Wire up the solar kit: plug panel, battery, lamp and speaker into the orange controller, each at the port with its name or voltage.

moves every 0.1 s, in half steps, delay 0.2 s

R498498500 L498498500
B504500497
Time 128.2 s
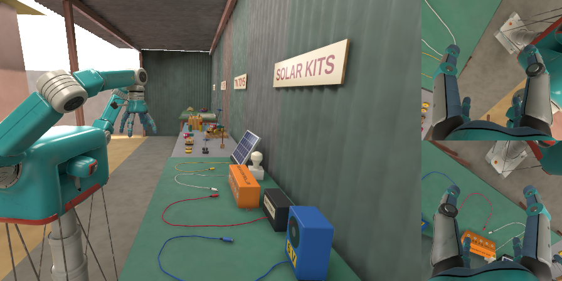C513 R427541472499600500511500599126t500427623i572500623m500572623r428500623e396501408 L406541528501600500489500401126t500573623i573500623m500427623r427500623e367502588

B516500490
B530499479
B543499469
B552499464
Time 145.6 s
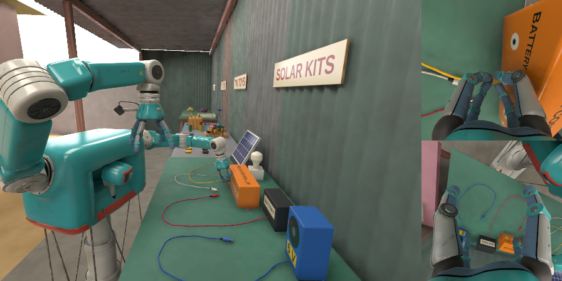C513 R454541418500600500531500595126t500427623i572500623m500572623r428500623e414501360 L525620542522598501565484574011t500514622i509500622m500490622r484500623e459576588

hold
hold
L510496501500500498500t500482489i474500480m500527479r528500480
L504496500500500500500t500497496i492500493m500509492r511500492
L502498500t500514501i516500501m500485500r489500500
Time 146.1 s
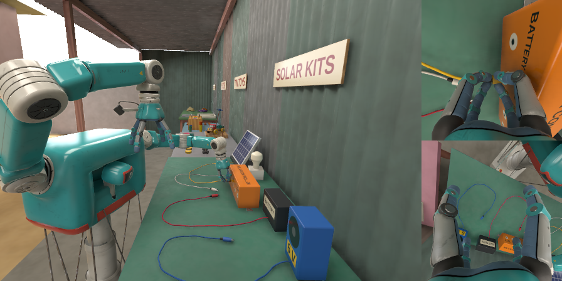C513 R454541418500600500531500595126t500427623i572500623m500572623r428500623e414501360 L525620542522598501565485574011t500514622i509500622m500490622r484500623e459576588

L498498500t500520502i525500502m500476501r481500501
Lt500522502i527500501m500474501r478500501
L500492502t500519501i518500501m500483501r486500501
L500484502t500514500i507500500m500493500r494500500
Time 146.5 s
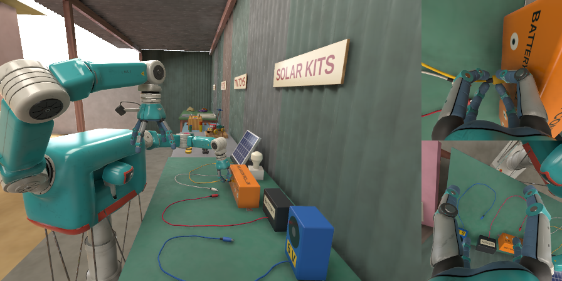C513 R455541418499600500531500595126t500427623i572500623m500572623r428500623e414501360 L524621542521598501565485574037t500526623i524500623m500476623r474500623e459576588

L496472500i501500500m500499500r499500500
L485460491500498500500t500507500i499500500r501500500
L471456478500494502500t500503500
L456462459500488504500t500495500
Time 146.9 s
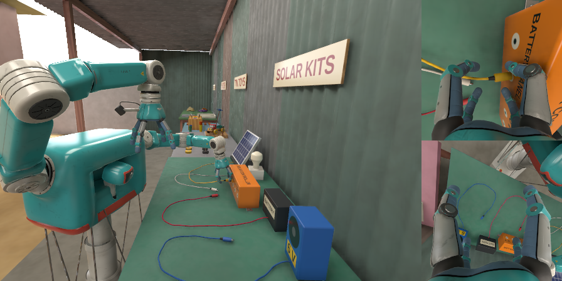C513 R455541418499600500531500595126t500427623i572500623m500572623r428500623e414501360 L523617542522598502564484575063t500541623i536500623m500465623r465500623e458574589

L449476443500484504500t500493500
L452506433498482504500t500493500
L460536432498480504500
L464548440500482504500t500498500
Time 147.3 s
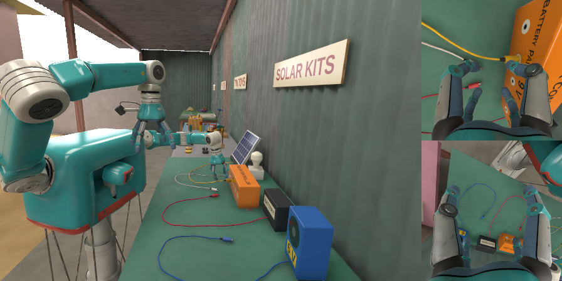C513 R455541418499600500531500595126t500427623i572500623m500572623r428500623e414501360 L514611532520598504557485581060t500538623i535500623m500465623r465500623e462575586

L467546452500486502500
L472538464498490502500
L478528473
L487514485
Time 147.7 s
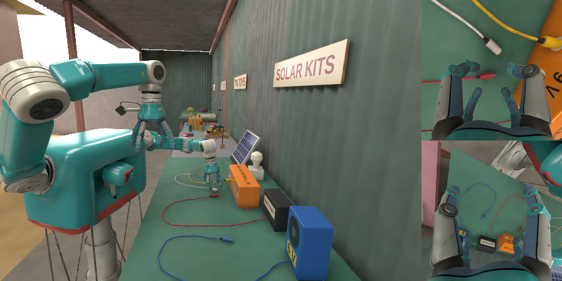C513 R455541418499600500531500595126t500427623i572500623m500572623r428500623e414501360 L507622520517598505547487587057t500535623i535500623m500465623r465500623e466583580

hold
L498500500500500500500
L498498500
hold
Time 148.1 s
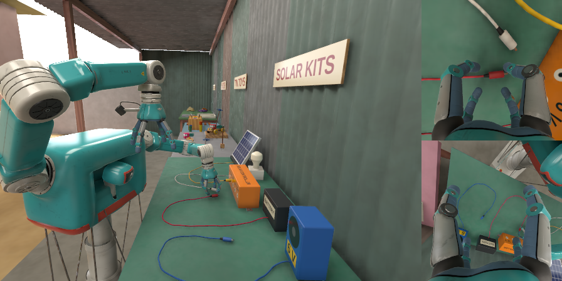C513 R455541418499600500531500595126t500427623i572500623m500572623r428500623e414501360 L505625517516599505546488588057t500535623i535500623m500465623r465500623e466585579

hold
L498500500t500492500i492500500m500508500r508500500
L498502498t500497499i496500499m500503499r504500499
L498506494500498500500t500489497i484500496m500515496r516500496
L498506494t500495500i495500500m500504500r505500500
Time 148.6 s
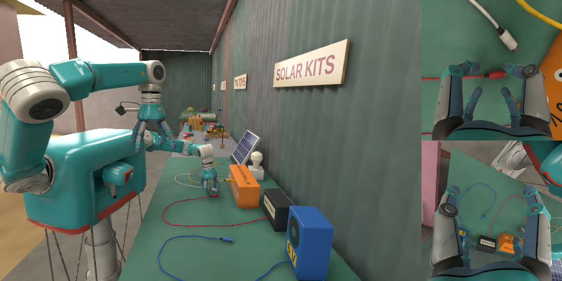C513 R455541418499600500531500595126t500427623i572500623m500572623r428500623e414501360 L505625517516599505546488588051t500532623i532500623m500468623r468500623e466586579

L498506496t500497501
L498506496t500499502i500500502m500500502r500500502
L498506496t500497499i495500499m500505499r505500499
L498508498t500487495i481500492m500519493r519500492
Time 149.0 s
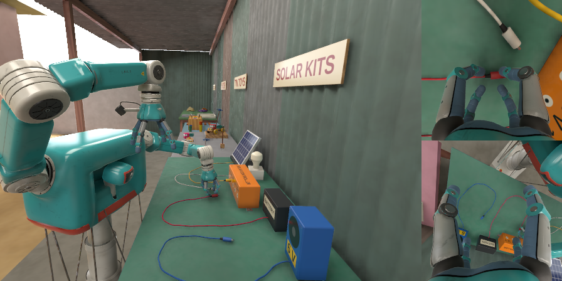C513 R455541418499600500531500595126t500427623i572500623m500572623r428500623e414501360 L505627516516599505546488588039t500526623i525500623m500473622r475500623e466587578

L498508500t500498499i497500499m500502499r503500499
L498508500t500493498i491500497m500508497r509500497
L498506500t500506503i510500504m500492504r490500504
L498506500i508500503
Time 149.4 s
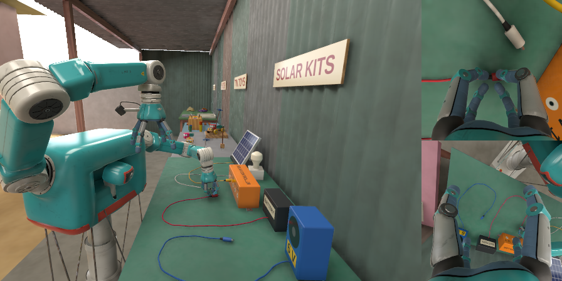C513 R455541418499600500531500595126t500427623i572500623m500572623r428500623e414501360 L505629516516599505546488588024t500519621i516500620m500482620r484500620e466588577

L498508500r490500504
L500508500
L500506500
L498498500r499500500
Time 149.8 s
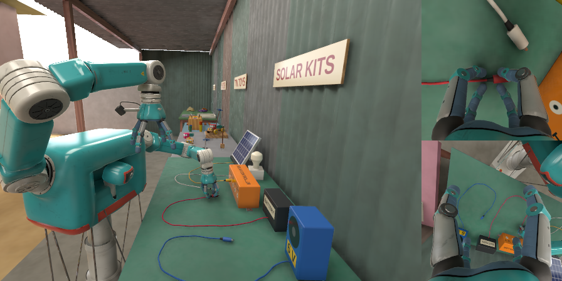C513 R455541418499600500531500595126t500427623i572500623m500572623r428500623e414501360 L505631516516599505546488588033t500523623i523500623m500477623r477500623e466589577

Lr500500499
Li501500501m500498501
hold
Li501500501
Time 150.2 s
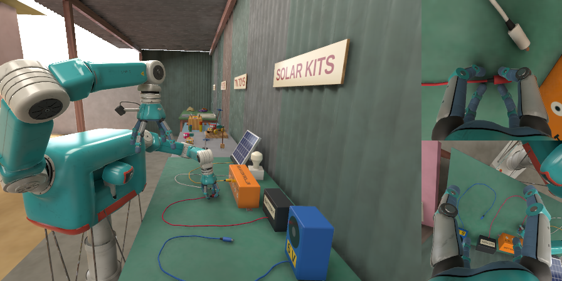C513 R455541418499600500531500595126t500427623i572500623m500572623r428500623e414501360 L505631515516599505546488588034t500524623i523500623m500477623r476500623e466589577

Lm500498501r500500501
Lt500498500i499500501m500500501
Lt500495500i495500500m500504500r504500500
Lt500495500m500505500r505500500
Lt500495500i494500500m500506500r505500500
Lt500495500i495500500m500505500r505500500
Lt500495500i495500500m500505500r505500500
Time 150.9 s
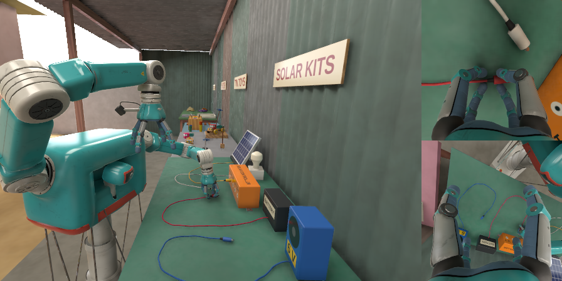C513 R455541418499600500531500595126t500427623i572500623m500572623r428500623e414501360 L505631515516599505546488588025t500519623i519500623m500481623r479500623e466589577

Lt500499500i494500500m500505500r501500500
Lt500501500i494500500m500505500
Li494500500m500506500
Li494500499m500502499
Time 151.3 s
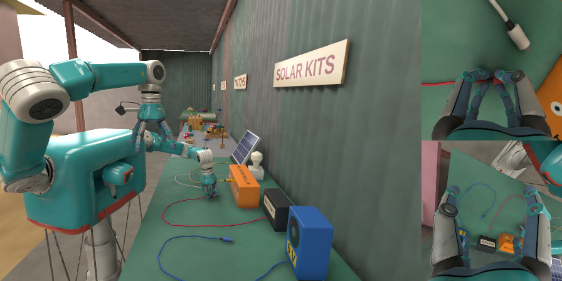C513 R455541418499600500531500595126t500427623i572500623m500572623r428500623e414501360 L505631515516598505546488588018t500518624i512500624m500486624r481500624e466589577

Lt500496499i496500498m500504498r505500498
L500500502t500486494i483500489m500518490r519500491
Lt500479488i472500479m500529480r530500482
Lt500476484i467500473m500534473r534500476
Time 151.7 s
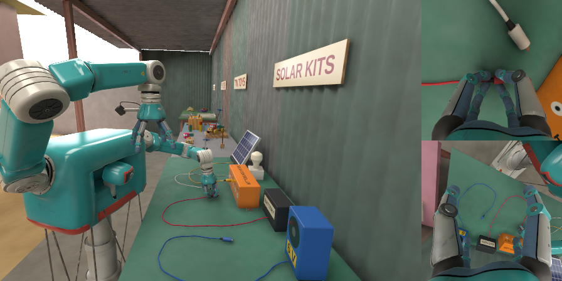C513 R455541418499600500531500595126t500427623i572500623m500572623r428500623e414501360 L505631515516599505546488588015t500516623i510500623m500488623r482500623e466589577

hold
Li469500474m500532474
hold
L498500500
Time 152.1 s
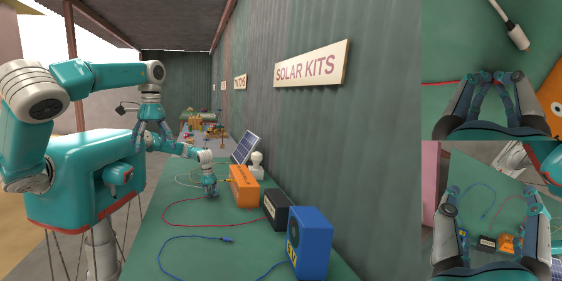C513 R455541418499600500531500595126t500427623i572500623m500572623r428500623e414501360 L505631516516598505546488588011t500513622i508500622m500489623r483500623e466589577

hold
hold
hold
hold
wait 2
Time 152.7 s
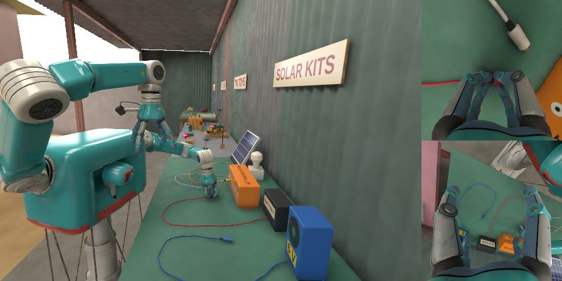C513 R455541418499600500531500595126t500427623i572500623m500572623r428500623e414501360 L505632516517598505545487588011t500513622i508500622m500489623r483500623e466589577

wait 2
L500486504
L501470510
L503452520500504500500
L504444530500508500500
L507438548500512498500
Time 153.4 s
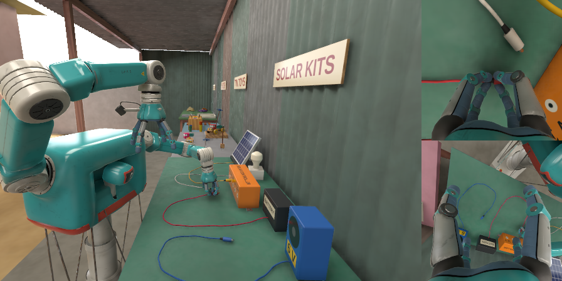C513 R455541418499600500531500595126t500427623i572500623m500572623r428500623e414501360 L505625519516599505547488587011t500513622i508500622m500489623r483500623e466586579

L508438564500512500500
L511448578498512500500
L511466588500514500500
L512484595500514500500
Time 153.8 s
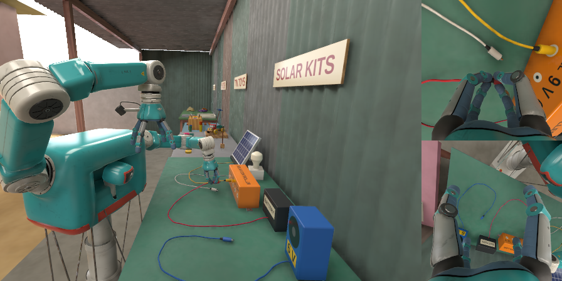C513 R455541418499600500531500595126t500427623i572500623m500572623r428500623e414501360 L507614530517598503554488583011t500513622i508500622m500489623r483500623e459574588

L514496595500512500500
L513512585500512500500
L510528572500510500500
L507536550500508500500
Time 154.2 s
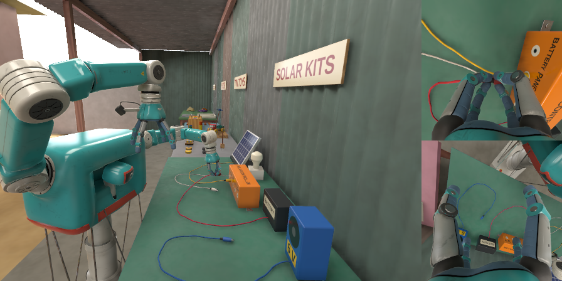C513 R455541418499600500531500595126t500427623i572500623m500572623r428500623e414501360 L510614551517598501563488577011t500513622i508500622m500489623r483500623e447563597

L504534528
L501520512
L500508504
hold
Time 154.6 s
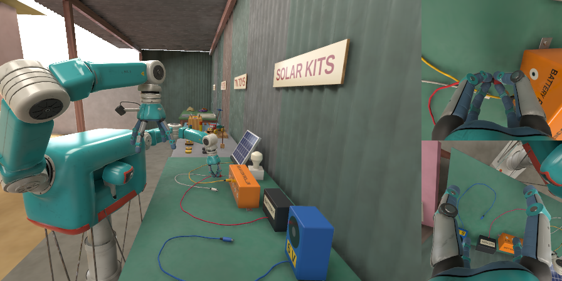C513 R455541418499600500531500595126t500427623i572500623m500572623r428500623e414501360 L511620557517599501565488575011t500513622i508500622m500489623r483500623e443563599

L498498500
hold
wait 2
L516496499500502498500
L534496500
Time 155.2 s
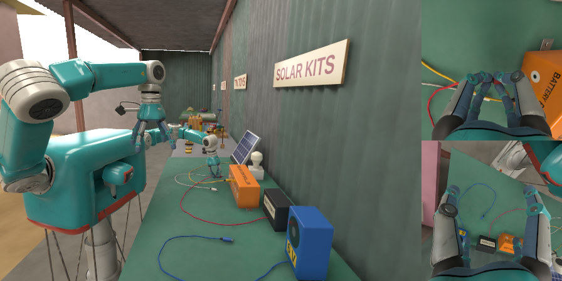C513 R455541418499600500531500595126t500427623i572500623m500572623r428500623e414501360 L511621557517598501565488575011t500513622i508500622m500489623r483500623e443563599

L538498502502502500500
L532498502
L522496501
L516496501
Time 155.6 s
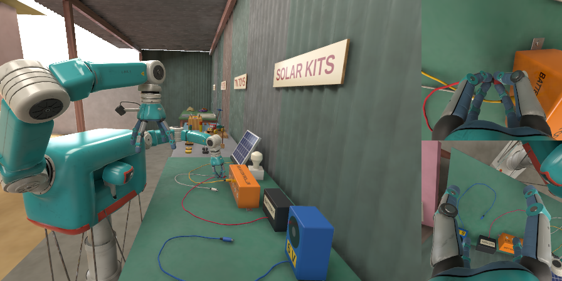C513 R455541418499600500531500595126t500427623i572500623m500572623r428500623e413501360 L519620557518598501566487574011t500513622i508500622m500489623r483500623e448568596

L514496501
L512498501500500498500
L512496501500500496500
L516494501500500492500
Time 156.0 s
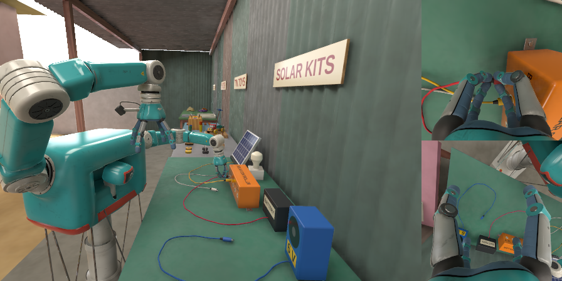C513 R455541418499600500531500595126t500427623i572500623m500572623r428500623e413501360 L522620557518598501566487574011t500513622i508500622m500489623r483500623e450570595

L522494501
L524494501
hold
L520494499500500494500
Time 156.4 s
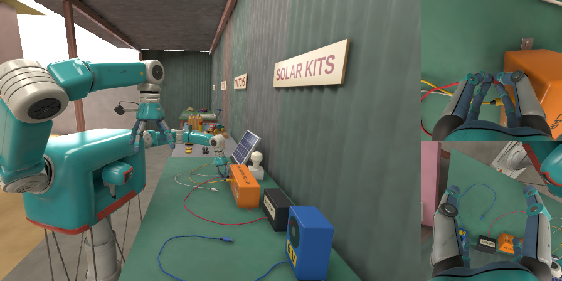C513 R454541418500600500531500595126t500427623i572500623m500572623r428500623e413501360 L523620558519598501565486574011t500513622i508500622m500489623r484500623e451571594

hold
hold
L508496500500500498500t500479487i470500476m500532475r532500477
L504498500t500488492i481500485m500521484r522500485
L502498500t500507499i506500498m500497497r500500497
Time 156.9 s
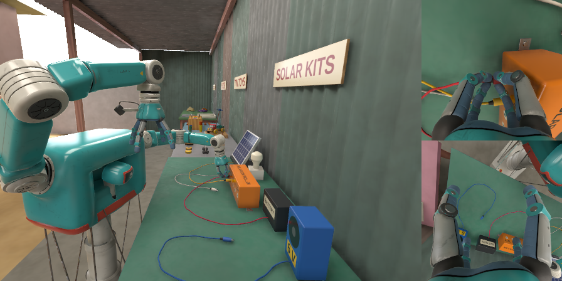C513 R454541418499600500531500595126t500427623i572500623m500572623r428500623e414501360 L524620558520598502565486575011t500513622i508500622m500489623r484500623e451571594

L500498500t500520501i524500501m500479500r484500500
L500496500t500522502i527500502m500476501r481500501
L498494500t500519502i525500501m500477501r480500501
L496480502500500500500t500514501i512500501m500489501r490500501
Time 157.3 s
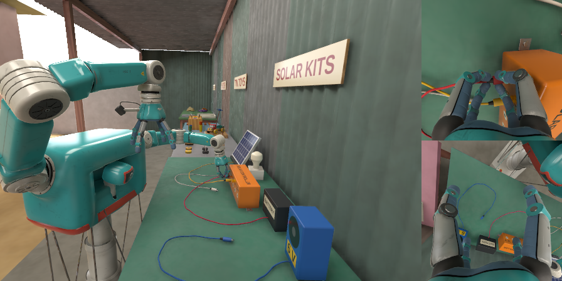C513 R455541418499600500531500595126t500427623i572500623m500572623r428500623e414501360 L523621557520598501565485575038t500527622i524500623m500475622r474500623e451570594

L492468498500504502500t500510500i503500500m500497500r497500500
L475460487500512502500r501500500
L458458474500522502500t500496499i495500499m500505499r505500499
L450466461500532502500t500486497i486500496m500514496r514500496
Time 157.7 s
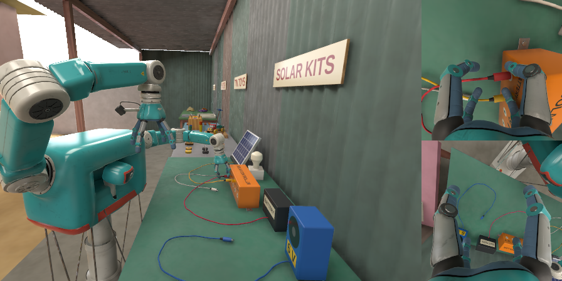C513 R455541418499600500531500595126t500427623i572500623m500572623r428500623e414501360 L522616557520598501566486573062t500540623i536500623m500465623r464500623e450567595

L451480449500536502500t500498500i501500500m500499500r500500501
L458496438500538502500t500498500i498500500m500502500r502500500
L466510434500538502500t500503502i507500502m500493502r493500502
L475534447498538502500t500500501
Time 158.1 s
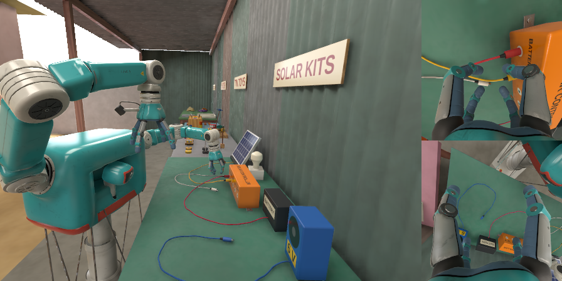C513 R455541418499600500531500595126t500427623i572500623m500572623r428500623e414501360 L512611548519598497582486556049t500534622i529500622m500471622r471500622e448563596

L482554465498536502500
L489558485500524502500
L496548494500514500500
L500526500
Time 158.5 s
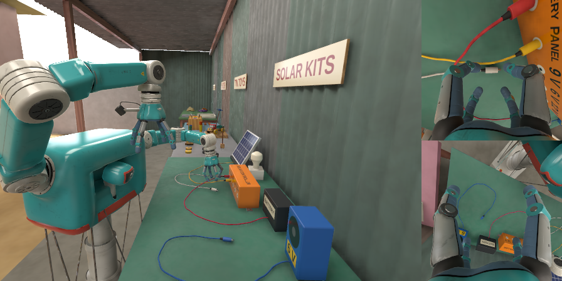C513 R455541418499600500531500595126t500427623i572500623m500572623r428500623e414501360 L508620537516598492594488532055t500535623i534500623m500466623r466500623e450571595

L500508500
hold
hold
hold
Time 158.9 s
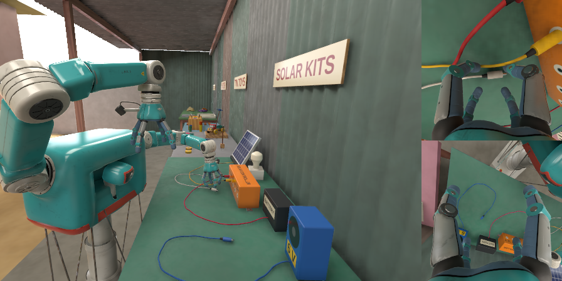C513 R455541418499600500531500595126t500427623i572500623m500572623r428500623e414501360 L508625537515598492595487529055t500535623i534500623m500466623r466500623e450573594

L496500500t500491500i491500500m500508500r509500500
L494502500t500497499i495500499m500504499r505500499
L492504500t500489497i483500495m500516495r517500495
L492506498500498500500t500495500i495500500m500505500r505500500
L492506498t500497501m500502501r503500501
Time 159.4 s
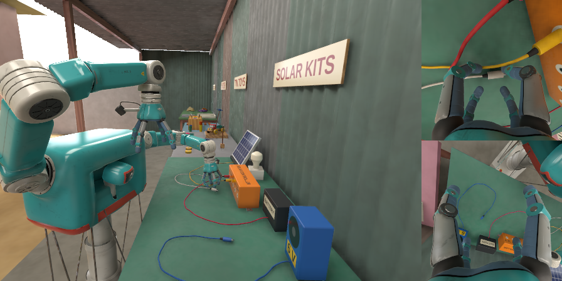C513 R455541418499600500531500595126t500427623i572500623m500572623r428500623e414501360 L507626537516598492595487529046t500530623i529500623m500471623r471500623e449573595

L494506498t500499501i502500502m500499502
L494506498t500492497i488500496m500511496r512500496
L494508498t500499500i500500501m500501500r501500500
L496508500t500495498i492500497m500507498r509500497
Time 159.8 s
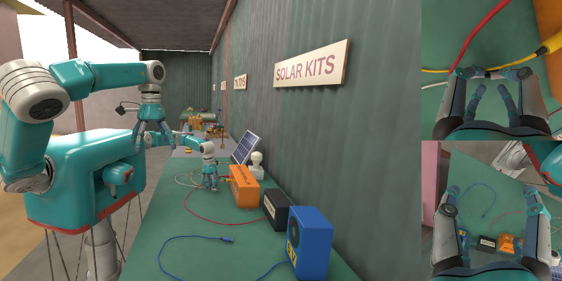C513 R455541418499600500531500595126t500427623i572500623m500572623r428500623e414501360 L506628537516598492595487530036t500525623i524500623m500475623r476500623e449574595

L498508500500498500500t500503502i507500503m500495503r494500502
L500508500m500496502
L498510500i509500503r494500502
L498510500
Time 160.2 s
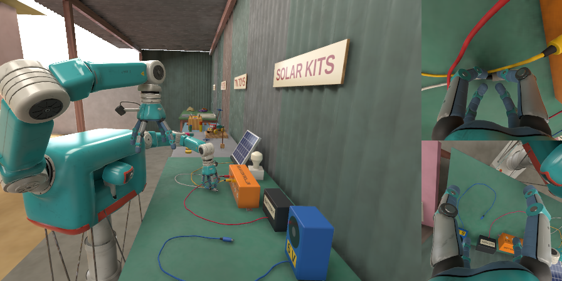C513 R455541418499600500531500595126t500427623i572500623m500572623r428500623e414501360 L505630537516598492595487530029t500522622i520500622m500479622r481500622e449575595

L498496500i507500502
hold
L498498500i507500502
hold
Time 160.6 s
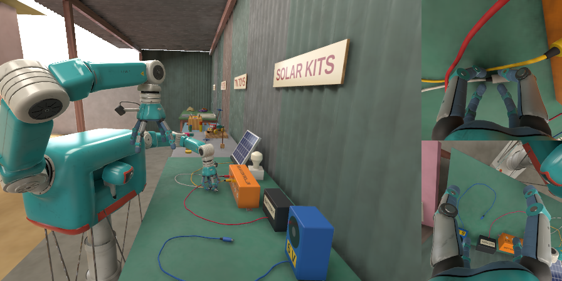C513 R455541418499600500531500595126t500427623i572500623m500572623r428500623e414501360 L506630537516598492594487530034t500524623i524500623m500476623r476500623e449575595

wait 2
Li504500501
L496502500
L496504500
L494508500i503500501
L494510500498500502500
L498496500500500500500
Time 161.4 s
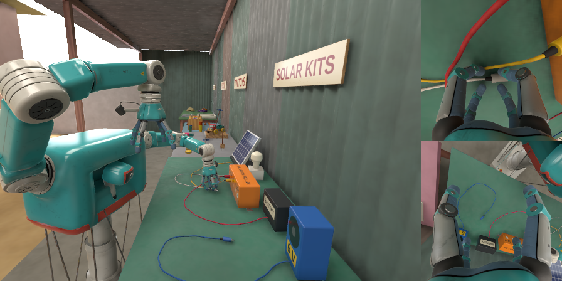C513 R455541418499600500531500595126t500427623i572500623m500572623r428500623e414501360 L506630537516598492594487530034t500524623i525500623m500476623r476500623e449575595

Li504500503
L498498500498500500500
L498500500
Li502500501
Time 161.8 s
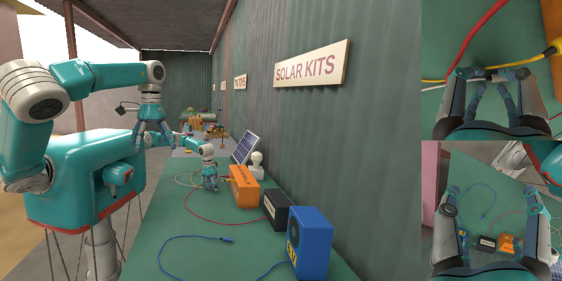C513 R455541418499600500531500595126t500427623i572500623m500572623r428500623e414501360 L506630537516598493594487530034t500524623i525500624m500476623r476500623e449575595

hold
L498500500500500502500t500496500i497500500m500503500r503500500
L498502500t500495500i494500500m500505500r505500500
L498506500t500495500i494500499m500505500
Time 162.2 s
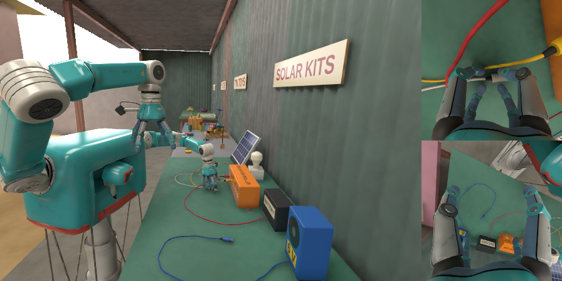C513 R455541418499600500531500595126t500427623i572500623m500572623r428500623e414501360 L506630537516598492595487530033t500523623i525500624m500476623r477500623e449575595

L498506500t500495500i494500500m500505500r505500500
L498506498t500495500i494500500m500505500r505500500
L498506498t500495500m500505500r505500500
Lt500495500i501500500m500505500r501500500
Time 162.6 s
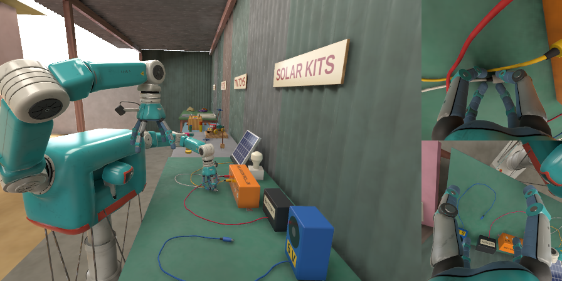C513 R455541418499600500531500595126t500427623i572500623m500572623r428500623e414501360 L506630537515599493595487530021t500516623i518500623m500482623r482500623e449575595

L498506498t500500499m500506500
L498508498m500506499r500500499
Lt500495498i497500499m500505498r506500498
Lt500491497i492500498m500509495r511500496
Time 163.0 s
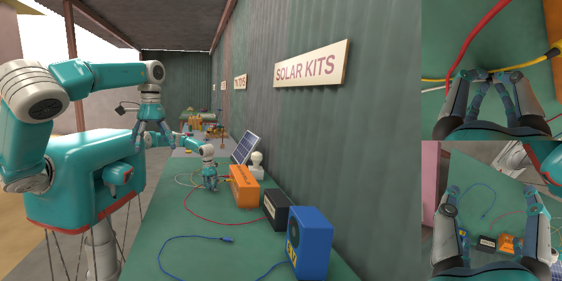C513 R455541418499600500531500595126t500427623i572500623m500572623r428500623e414501360 L506631537516598492595487530015t500516623i517500622m500487624r482500623e449575595

Lt500490496i491500497m500510494r512500495
Lt500490496i491500497m500510494r512500495
Lt500489495i493500497m500511494r513500494
Lt500488495i494500497m500512493r515500493
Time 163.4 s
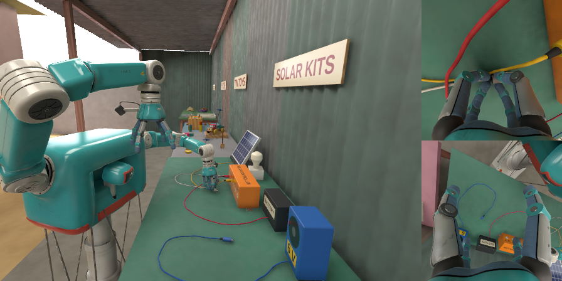C513 R455541418499600500531500595126t500427623i572500623m500572623r428500623e414501360 L506631537516598492595487530012t500514623i511500620m500489622r484500623e449575595

Lt500488494i493500496m500513492r516500492
Lt500487493i492500495m500514491r517500491
L498504500t500486493i491500495m500515491r518500490
L500490496t500485492i490500494m500516490r520500489
L500474494500498502500i489500493m500517489r521500488
L502450494500490500500t500484491i488500492m500518488r522500487
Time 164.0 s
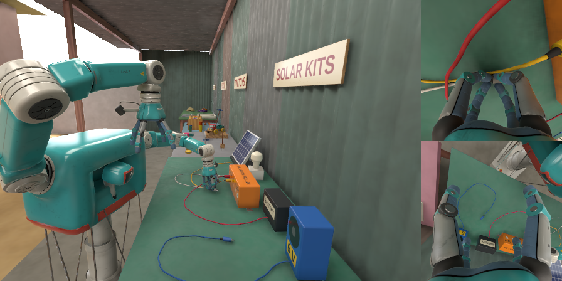C513 R455541418499600500531500595126t500427623i572500623m500572623r428500623e414501360 L505631537516598492595487530011t500514623i510500620m500489622r484500623e449575595

L502430494500482500500t500483491i487500492m500519488r523500487
L505426482500476500500t500482490i486500491m500520487r524500485
L508434463500472502500t500481489i485500490m500521486r525500484
L516466437500470502500i484500489m500522485r526500483
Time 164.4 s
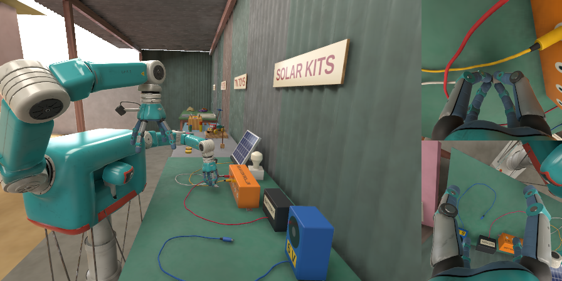C513 R455541418499600500531500595126t500427623i572500623m500572623r428500623e414501360 L506620535516599493591488539011t500514623i510500620m500490621r484500623e452571593

L521498413500470502500t500480488i483500488m500523484r527500482
L522516401502470500500t500479487i482500487m500524483r528500481
L522518401502470500500t500478486i481500486m500524482r529500480
L521518407500472500500i480500485m500525481r530500479e561524418
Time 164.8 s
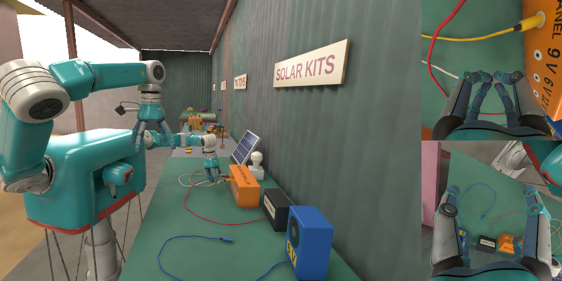C513 R455541418499600500531500595126t500427623i572500623m500572623r428500623e413501360 L510615520515599497581489558010t500514623i510500620m500491621r484500623e467579580

L517518415500474500500t500477485i479500484m500526480r531500478e550510427
L514514431500482498500t500476484i478500483m500527479r532500476
L509510447500490500500t500475483i477500482m500527478r533500475
L504506472498496500500
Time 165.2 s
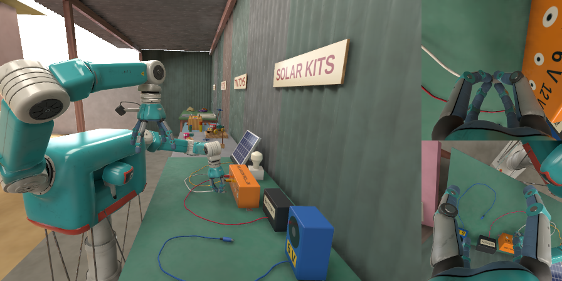C513 R455541418499600500531500595126t500427623i572500623m500572623r428500623e413501360 L514620501515599501568489573009t500514623i510500620m500491621r484500623e478583564

L501500490e506492494
Le504482504
hold
L498498500500500500500
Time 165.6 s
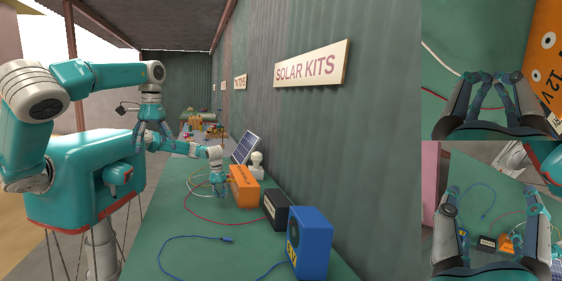C513 R455541418499600500531500595126t500427623i572500623m500572623r428500623e414501360 L515621496516599501565489575009t500514623i510500620m500491621r484500623e480582561

hold
hold
L498496500
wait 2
L514496501
